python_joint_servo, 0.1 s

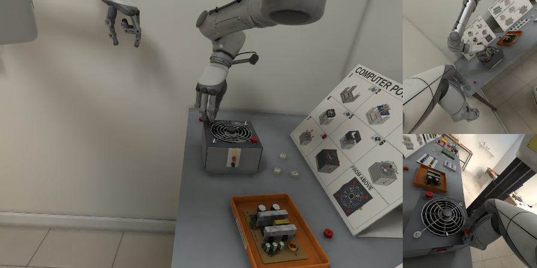R joints 70 21 -83 72 108 -97 -128, 548 -61 111, -4 -2 -100, -98 -20 4, 12, tips 16 35 134, 26 63 136, 7 63 136, -11 43 71. L joints 25 74 -34 136 71 -56 5, 497 256 272, 0 0 -100, -56 83 0, 31, tips 13 -18 134, 16 -84 136, 7 -47 80, -11 -43 71. Torso joints 850. Base. Camera -1 -447 438, 69 52 -50, 63 -77 7
right.servo_j([1.226, 0.364, -1.456, 1.257, 1.878, -1.696, -2.234])
right.gripper.move(0.012)
right.move_thumb(0.016, 0.035, 0.134)
right.move_index(0.026, 0.063, 0.136)
right.move_middle(0.007, 0.063, 0.136)
right.move_ring(-0.011, 0.043, 0.071)
left.servo_j([0.434, 1.286, -0.593, 2.367, 1.232, -0.977, 0.090])
left.gripper.move(0.031)
left.move_thumb(0.013, -0.018, 0.134)
left.move_index(0.016, -0.084, 0.136)
left.move_middle(0.007, -0.047, 0.080)
left.move_ring(-0.011, -0.043, 0.071)
torso.move(0.850)
base.move(0.000, 0.000, 0.000)

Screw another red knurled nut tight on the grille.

right.servo_j([1.190, 0.416, -1.400, 1.271, 1.926, -1.612, -2.050])
right.gripper.move(0.000)
right.move_thumb(0.017, 0.044, 0.131)
right.move_index(0.025, 0.060, 0.134)
right.move_middle(0.006, 0.060, 0.134)
right.move_ring(-0.011, 0.043, 0.068)
left.servo_j([0.435, 1.285, -0.594, 2.368, 1.231, -0.979, 0.091])
left.move_ring(-0.011, -0.044, 0.072)
